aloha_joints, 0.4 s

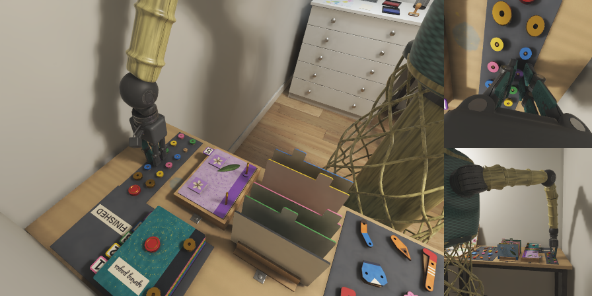R joints 104 16 12 81 -37 -27 -14, 800 -296 828, 0 0 -100, 56 -83 0, 15. Torso joints 845. Base. Camera 834 220 1375, -31 -62 -72, -91 42 3
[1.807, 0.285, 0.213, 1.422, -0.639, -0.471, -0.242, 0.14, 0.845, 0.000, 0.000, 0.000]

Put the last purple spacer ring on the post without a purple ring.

[1.895, 0.246, 0.193, 1.520, -0.626, -0.458, -0.195, 0.10, 0.845, 0.000, 0.000, 0.000]
